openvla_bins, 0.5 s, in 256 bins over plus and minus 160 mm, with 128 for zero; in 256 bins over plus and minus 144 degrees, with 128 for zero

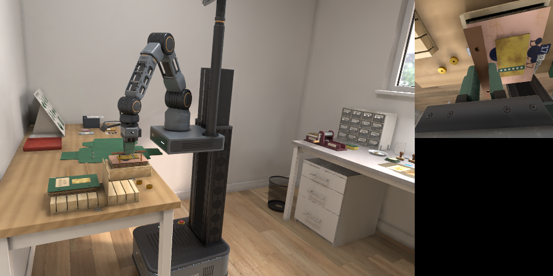R -331 51 1143, -8 97 23, -46 -24 86, 19. Base. Camera 460, 8 -97 -23

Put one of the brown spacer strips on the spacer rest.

49 122 115 128 128 128 0 128 128 128
